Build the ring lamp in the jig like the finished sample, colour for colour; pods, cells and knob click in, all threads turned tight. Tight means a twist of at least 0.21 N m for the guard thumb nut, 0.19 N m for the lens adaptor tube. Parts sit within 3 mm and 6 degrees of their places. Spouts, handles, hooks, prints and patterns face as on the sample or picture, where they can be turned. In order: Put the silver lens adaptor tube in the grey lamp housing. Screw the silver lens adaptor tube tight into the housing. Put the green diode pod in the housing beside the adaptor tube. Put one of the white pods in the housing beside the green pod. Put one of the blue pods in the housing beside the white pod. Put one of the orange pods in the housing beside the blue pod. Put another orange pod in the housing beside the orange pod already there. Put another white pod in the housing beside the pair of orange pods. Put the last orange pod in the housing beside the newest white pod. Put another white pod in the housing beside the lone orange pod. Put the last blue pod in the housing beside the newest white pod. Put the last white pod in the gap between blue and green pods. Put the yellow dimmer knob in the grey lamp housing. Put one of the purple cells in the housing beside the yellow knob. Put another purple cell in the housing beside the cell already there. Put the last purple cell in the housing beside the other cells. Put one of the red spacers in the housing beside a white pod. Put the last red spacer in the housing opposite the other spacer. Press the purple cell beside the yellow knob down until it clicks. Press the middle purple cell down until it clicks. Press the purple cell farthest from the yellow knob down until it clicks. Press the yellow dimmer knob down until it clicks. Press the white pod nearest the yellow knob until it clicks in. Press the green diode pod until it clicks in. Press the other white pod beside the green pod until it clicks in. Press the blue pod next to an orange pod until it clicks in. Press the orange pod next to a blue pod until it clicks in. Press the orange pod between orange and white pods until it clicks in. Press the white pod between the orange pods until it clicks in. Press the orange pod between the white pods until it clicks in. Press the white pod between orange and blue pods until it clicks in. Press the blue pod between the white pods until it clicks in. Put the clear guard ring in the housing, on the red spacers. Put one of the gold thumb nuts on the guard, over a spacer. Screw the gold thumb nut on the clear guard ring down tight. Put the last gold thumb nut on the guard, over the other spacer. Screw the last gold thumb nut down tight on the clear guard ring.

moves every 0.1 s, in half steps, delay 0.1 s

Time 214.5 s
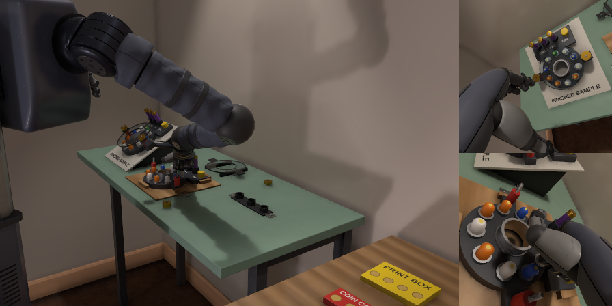C517 R453626595498599517491483598000t555591568i520542564m506539563r490538558l476537554e496561497 L366565634500600500434500425096t515512623i521394624m504394625r487393622l472396602e272524593

R487498530500532500500m499501501e468532524
R487502530500532500500
R489502528500528500500
R493504516499518499500
R499506504
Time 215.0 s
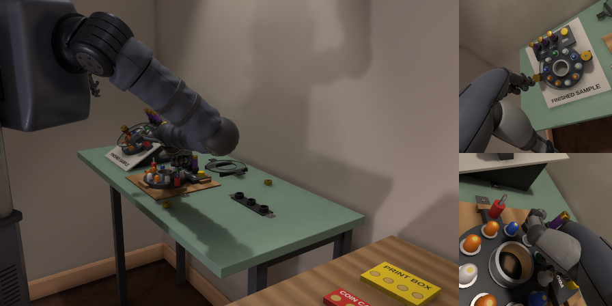C517 R450626602502599517518483597000t555591568i520542564m505540564r490538558l476537554e488568503 L366565634500600500434500425096t515512623i521394624m504394625r487393622l472396602e272524593

R499508499
R500510500
R500520497
R501530493
R503544489500500500500
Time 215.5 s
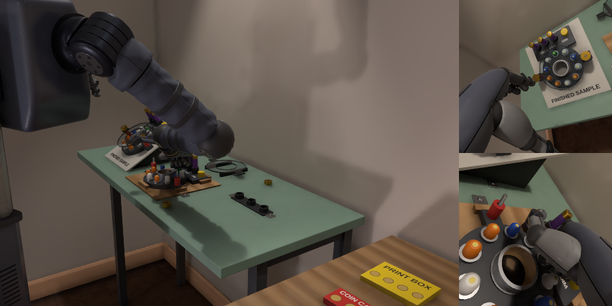C517 R450628602503598517519482597000t555591568i520542564m505540563r490538558l476537554e487570503 L366565634500600500434501425096t515512623i521394624m504394625r487393622l472396602e272524593

R504558484m501501501
R504560484m501501501
hold
hold
R506538491m500499499
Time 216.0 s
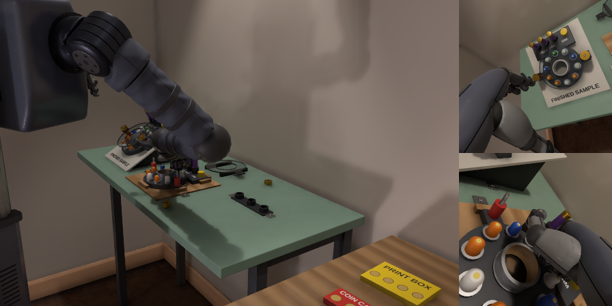C517 R450629602505597522518477596000t555591568i520542564m506541564r490538558l476537554e486571501 L365565633501600501434501425096t515512623i521394624m504394625r487393622l472396602e272524593

R504518496m499498499e506490508
R503500500m498497497
R499486501493498504500m498497497
R489482509496490501500m499498497
R477486517500482500500m500500499
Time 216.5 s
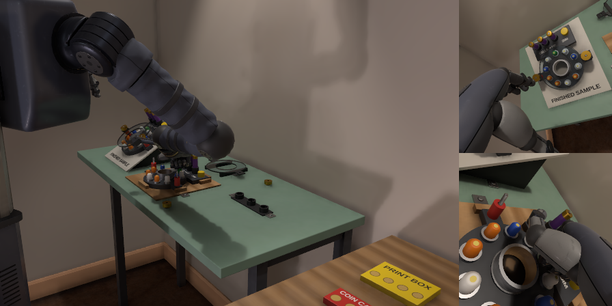C517 R450627602503599517518483597000t555591568i520542564m504538562r490538558l476537554e488568504 L366565634500600500434500425096t515512623i521394624m504394625r487393622l472396602e272524593

R470496521500478500500m501502501
R473502521500478500500m501502502
R483504514499486501500
R494508503
R499506499
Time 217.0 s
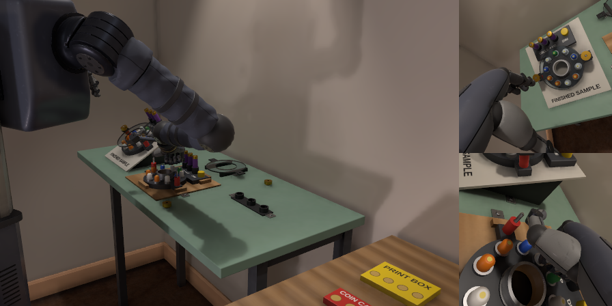C517 R444627607501599516502484599000t555591568i520542564m505540563r490538558l476537554e487566509 L366565634500600500434500425096t515512623i521394624m504394625r487393622l472396602e272523593

R500510497
R503520497
R503530494
R504546490500500500500m501501501
R506560486497500500500m501501502e490516493
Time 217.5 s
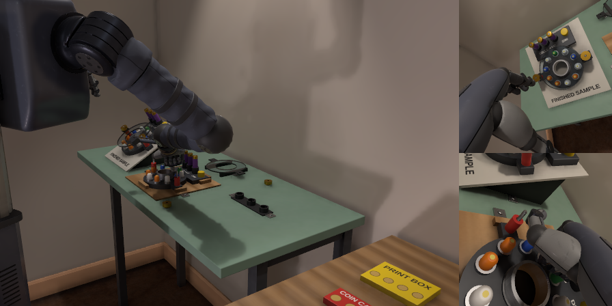C517 R444628607501598519502481598000t555591568i520542564m505540563r490538558l476537554e486568507 L366565633501600501434501425096t515512623i521394624m504394625r487393622l472396602e272523593

R507562484m501502503
Rm500502504
hold
Rm499500503
R508556491m498499502
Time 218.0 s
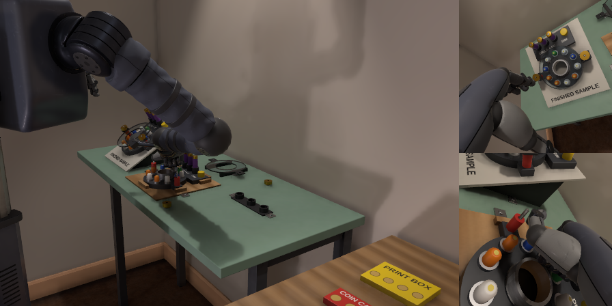C517 R444629606501597523501477597000t555591568i520542564m506541565r490538558l476537554e486569506 L365565633501600501434501425096t515512623i521394624m504394625r487393622l472396602e272524593

R504538496m498498501
R503518500m498498499
R500500503m500498498
R494486503m501499497
R466482503m503501497
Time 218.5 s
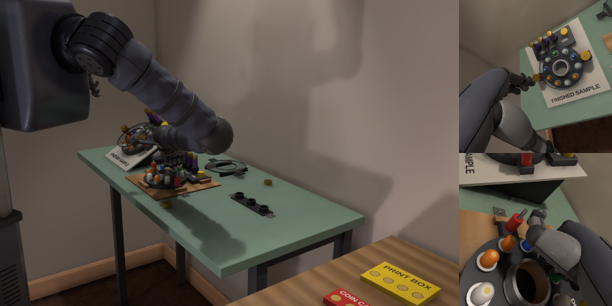C517 R444628607501598518502482598000t555591568i520542564m504539564r490538558l476537554e487567508 L366565634500600500434500425096t515512623i521394624m504394625r487393622l472396602e272524593

R441488500m502502499
R450500499m501502501
R483506500m499501502
R501510501
R503512500
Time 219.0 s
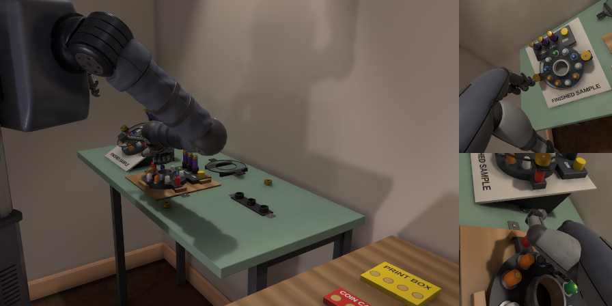C517 R435627607501599517502483599000t555591568i520542564m506541563r490538558l476537554e483570511 L366565634500600500434501425096t515512623i521394624m504394625r487393622l472396602e272524593

R501518496e499500499
R501528493
R504544490m500499501
R504556487
R504558484
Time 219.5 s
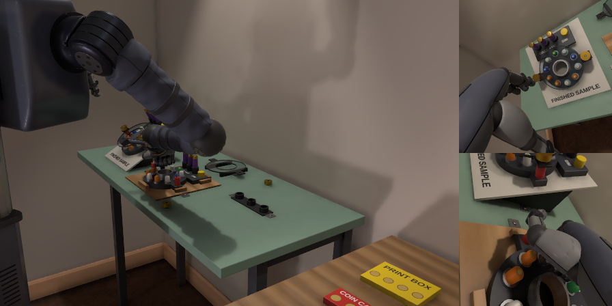C517 R436628607501598521502479598000t555591568i520542564m505540564r490538558l476537554e482571510 L365565633501600501434501425096t515512623i521394624m504394625r487393622l472396602e272523593

R504558484
R504558487m500499499
Rm500499498
R504554487m500500497
R501538490m500500496
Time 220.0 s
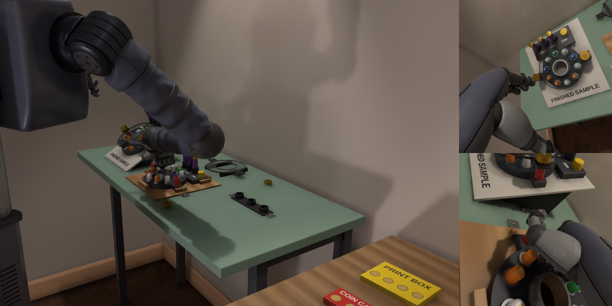C517 R436629607501597522502478597000t555591568i520542564m506540564r490538558l476537554e482571509 L365565633501600501434501425096t515512623i521394624m504394625r487393622l472396602e272523592

R500518494m500500496
R500500497
R494486494
R472482478m500499499e501498501
R452488466m500500502e491508497
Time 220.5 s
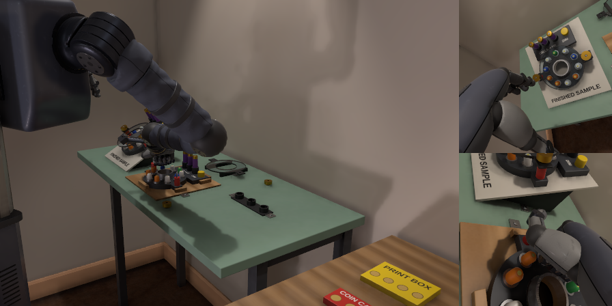C517 R433626606501599517502483598000t555591568i520542564m506540561r490538558l476537554e483570510 L366565634500600500434500425096t515512623i521394624m504394625r487393622l472396602e272524593

R462500473m500500503
R484506490
R499510499
R501512501
R501520499
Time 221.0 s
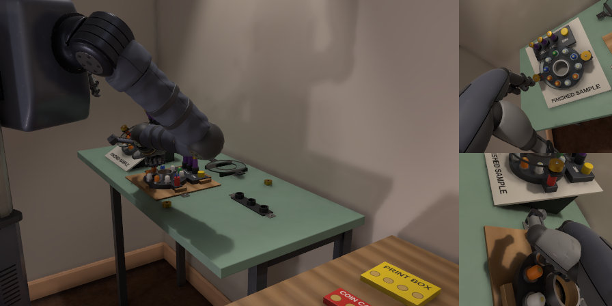C517 R428628602500599517502483599000t555591568i520542564m506540564r490538558l476537554e481572509 L366565634500600500434500425096t515512623i521394624m504394625r487393622l472396602e272524593

R501528493
R503544489
R507556487m500501501
R506558486
Rm499501501
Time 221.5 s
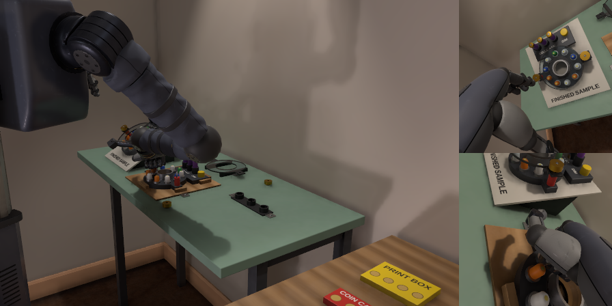C517 R428629602501598522502478598000t555591568i520542564m506541564r490538558l476537554e480574508 L365565633501600501434501425096t515512623i521394624m504394625r487393622l472396602e272523592

hold
Rm499499500
R504554490m500498500
R503536491m500497499
R501518496
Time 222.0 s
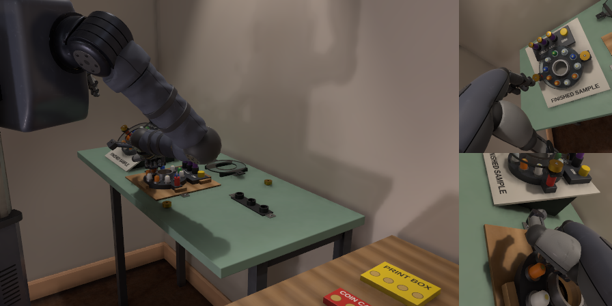C517 R428629602501598522502478598000t555591568i520542564m505540565r490538558l476537554e480574508 L365565633501600501434501425096t515512623i521394624m504394625r487393622l472396602e272524592

R500500500m501498497
R499486496493502501500m501500497e509486511
R493484484496510501500m501501497
R487490470499518501500m500502500
R481496465500522500500m500501502
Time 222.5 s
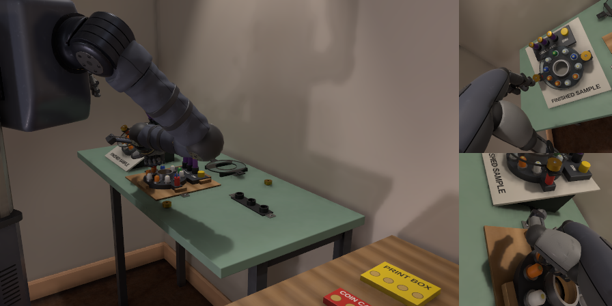C517 R427626599501599517509483598000t555591568i520542564m506540562r490538558l476537554e480574508 L366565634500600500434501425096t515512623i521394624m504394625r487393622l472396602e272524593

R483498466500522500500
R490504479500514500500
R499508493
R500510500
R500510500
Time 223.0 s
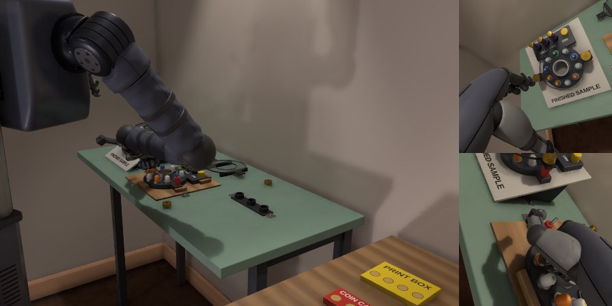C517 R425627595503599517519483597000t555591568i520542564m506540564r490538558l476537554e476578505 L366565634500600500434500425096t515512623i521394624m504394625r487393622l472396602e272523593

R500520497
R503528494
R503542489m499501500
R503554489m498501500
R504556487m498501501
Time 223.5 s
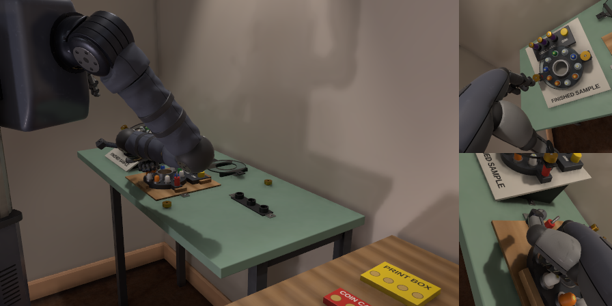C517 R425628595504598521519479596000t555591568i520542564m505541564r490538558l476537554e475579503 L366565633501600501434501425096t515512623i521394624m504394625r487393622l472396602e272523593

hold
R503556489m500499501
Rm501498500
R501552490m502497500
R501536493m502498499e501498507
R500516497m502498498
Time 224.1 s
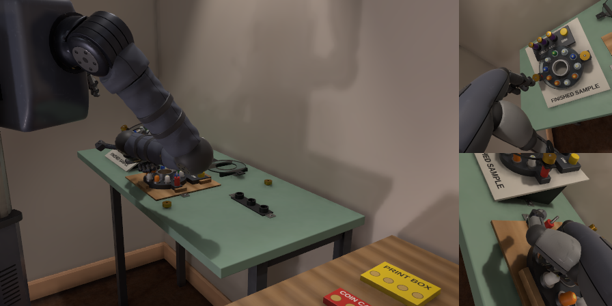C517 R425629595505598522519478596000t555591568i520542564m506539565r490538558l476537554e475579504 L365565633501600501434501425096t515512623i521394624m504394625r487393622l472396602e272524593

R501500499m500500496
R500486497494502503500m499501496
R504482484497510503500m498503496
R507488470499518501500m498502500
R508498463500522500500m500500502
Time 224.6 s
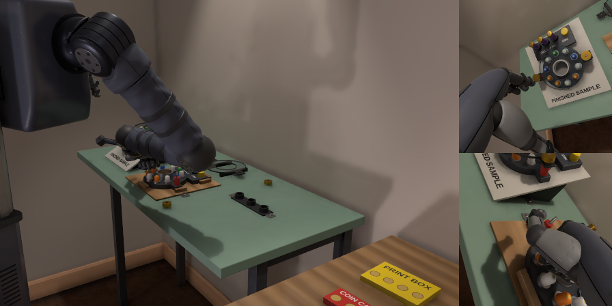C517 R425626593504599517524483596000t555591568i520542564m505541561r490538558l476537554e475579503 L366565634500600500434500425096t515512623i521394624m504394625r487393622l472396602e272524593

R508502466500522500500m500499503
R506504480500514500500
R503508494m500500501
R500508500
R500510500499500499500e500498506
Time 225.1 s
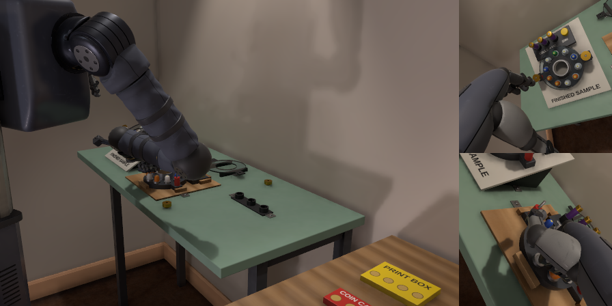C517 R427627587506599516536483592000t555591568i520542564m505540564r490538558l476537554e473581499 L366565634500600500434501425096t515512623i521394624m504394625r487393622l472396602e272524593

R500518497e500500503
R500528494e497502494
R501540490e494506489
R501552487m501500501e493508487
R501554487
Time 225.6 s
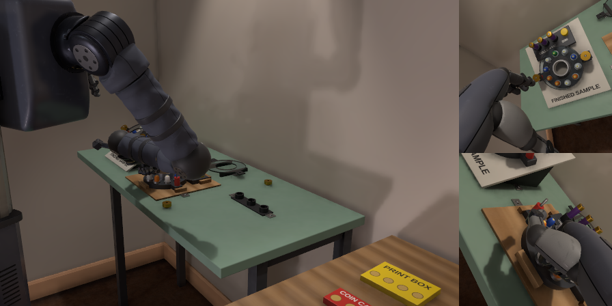C517 R427628587507598519535480591000t555591568i520542564m505540564r490538558l476537554e473581499 L366565633501600501434501425096t515512623i521394624m504394625r487393622l472396602e272523593

hold
Rm499500500
hold
R503550489m498499499
R501534493
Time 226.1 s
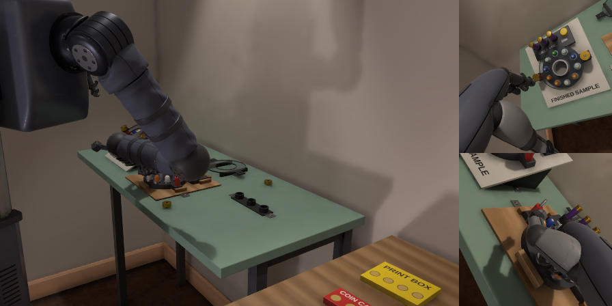C517 R427629587508598521535478591000t555591568i520542564m505541564r490538558l476537554e473582499 L365565633501600501434501425096t515512623i521394624m504394625r487393622l472396602e272523592

R500516497m499499498
R500498500m500499497
R501486499494502503500
R511482491497510503500m502499498
R521490484500518503500m501500501e504498490
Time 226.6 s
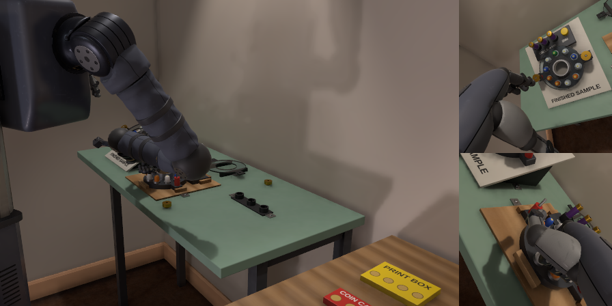C517 R428626586507599515538483591000t555591568i520542564m505539562r490538558l476537554e473582499 L366565634500600500434500425096t515512623i521394624m504394625r487393622l472396602e272524593

R528498480500522500500
R530502481500522500500m500501502
R518504487500514500500
R506506494
R500508500
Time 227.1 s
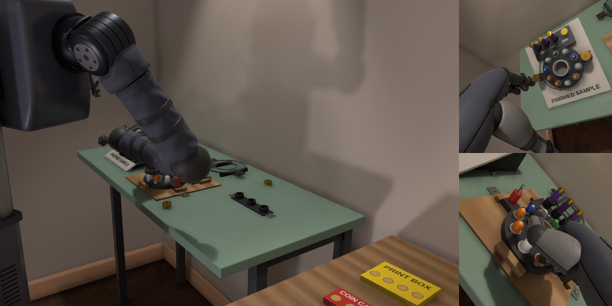C517 R433627582509599514551483584000t555591568i520542564m506540564r490538558l476537554e473582496 L366565634500600500434500425096t515512623i521394624m504394625r487393622l472396602e272523592

R499510501
R500518497
R500526494
R501538490m499500500
R501552487m499501500
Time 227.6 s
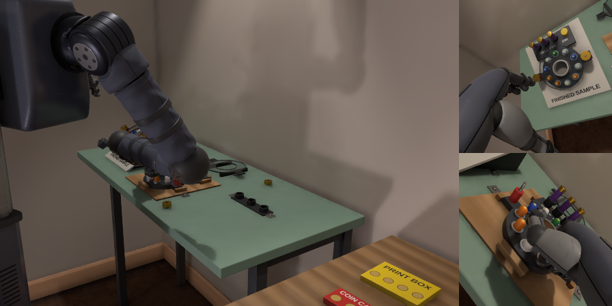C517 R433628583510598517551480584000t555591568i520542564m506540564r490538558l476537554e472583495 L366565633501600501434501425096t515512623i521394624m504394625r487393622l472396602e272523593

R501552487
hold
Rm500499500
Rm500498499
R501548490m501497499
